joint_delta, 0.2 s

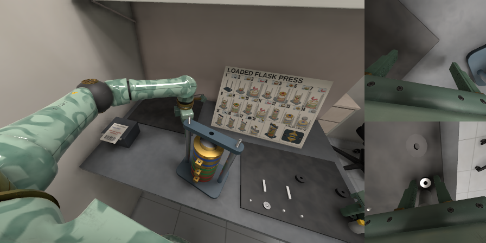R joints 92 70 -113 96 -116 75 -3, 429 -438 22, 0 0 -100, 15 -99 0, 36. L joints 82 32 -88 80 109 -101 23, 542 193 63, 0 2 -100, -83 -55 -1, 110. Torso joints 360. Base. Camera 133 31 538, 64 27 -72, 39 -92 0

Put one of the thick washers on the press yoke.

R499500500499501499499464 B500500500
